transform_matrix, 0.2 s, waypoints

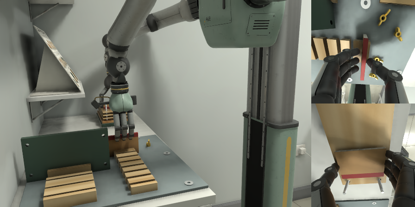R 455 -448 955, 1 1 -100, -100 -1 -1, 101, tips 0 -63 145, 23 55 147, 0 55 147, -23 55 147. L 497 21 943, -1 0 -100, 2 -100 0, 16, tips 0 18 145, 23 -16 147, 0 -16 146, -23 -16 146. Base. Camera 640 908 1236, -28 -94 -21, -96 29 -3
right matrix: 0.009 -1.000 0.011 0.455 -1.000 -0.009 0.010 -0.448 -0.009 -0.011 -1.000 0.955; gripper: 0.101; thumb: 0.000 -0.063 0.145; index: 0.023 0.055 0.147; middle: 0.000 0.055 0.147; ring: -0.023 0.055 0.147
left matrix: 1.000 0.015 -0.008 0.497 0.015 -1.000 -0.001 0.021 -0.008 0.001 -1.000 0.943; gripper: 0.016; thumb: 0.000 0.018 0.145; index: 0.023 -0.016 0.147; middle: 0.000 -0.016 0.146; ring: -0.023 -0.016 0.146
base: 0.000 0.000 0.000

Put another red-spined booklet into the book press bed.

right matrix: 0.008 -1.000 0.015 0.455 -1.000 -0.008 0.012 -0.448 -0.012 -0.015 -1.000 0.954; gripper: 0.085; thumb: 0.000 -0.056 0.146; index: 0.023 0.051 0.147; middle: 0.000 0.051 0.147; ring: -0.023 0.052 0.147
left matrix: 1.000 0.015 -0.008 0.497 0.015 -1.000 -0.001 0.021 -0.008 0.000 -1.000 0.943; gripper: 0.013; thumb: 0.000 0.015 0.145; index: 0.023 -0.012 0.147; middle: 0.000 -0.014 0.146; ring: -0.023 -0.014 0.146
